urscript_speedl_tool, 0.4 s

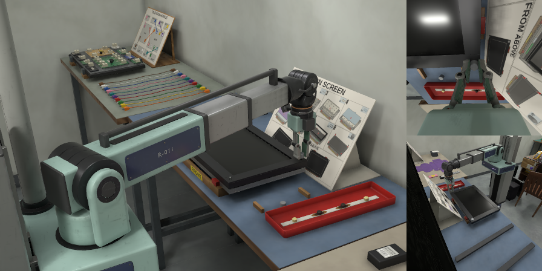R 258 735 1502, 0 100 0, 90 0 43, 17. Base. Camera 1632, -3 40 92, 100 6 0

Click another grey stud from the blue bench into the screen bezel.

speedl(in_tool([0.000, 0.000, 0.017, 0.00, 0.00, 0.00]), a=5)
rq_move(255)
set_base([0.000, 0.000, 0.000])
